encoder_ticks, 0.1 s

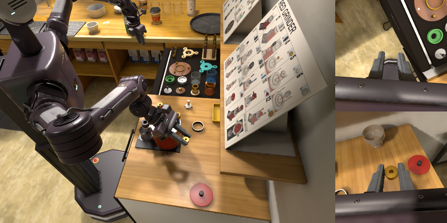R joints 135 56 -137 128 -83 -37 18, 497 -371 204, 61 -50 -61, -64 -77 0, 24. L joints 142 59 -140 105 -77 14 -22, 488 370 196, 15 8 -99, 50 -87 1, 23. Torso joints 773. Base. Camera 356 -767 856, 14 64 -76, 95 -29 -7
3580,2685,484,3510,1099,1621,2252,24,3668,2716,452,3247,1177,2204,1800,23,773,0,0,2048

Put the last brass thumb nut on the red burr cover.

3680,2545,421,3553,1091,1747,2406,0,3669,2718,452,3247,1177,2204,1798,23,773,0,0,2048
